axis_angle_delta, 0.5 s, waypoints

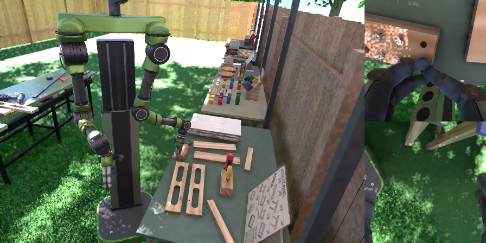R 424 -93 989, 33 9 -94, 92 -27 29, 126, tips 0 -75 146, 12 74 147, -12 74 147. L 59 387 841, -26 1 -97, 82 -52 -23, 0, tips 0 5 143, 12 -3 144, -12 -1 144. Base. Camera 1468 -78 1867, -84 29 -46, 30 95 6

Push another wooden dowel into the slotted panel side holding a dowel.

right position: 0.0 0.0 0.0
left position: 2.5 0.4 2.6; rotation: -1.00 -0.05 0.00 1.0; thumb: 0.0 -0.7 -0.4; index: 0.0 0.5 -0.2; middle: 0.0 0.5 -0.2
base: 0.0 0.0 0.0
